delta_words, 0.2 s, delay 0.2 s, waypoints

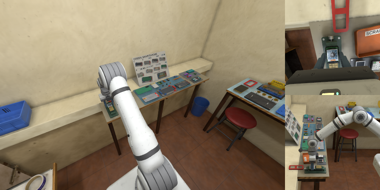R -277 668 653, 0 100 -1, 86 0 51, 45. Camera 712, 0 65 76, 100 0 0

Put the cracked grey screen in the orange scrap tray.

R right 0 cw 1 close 14
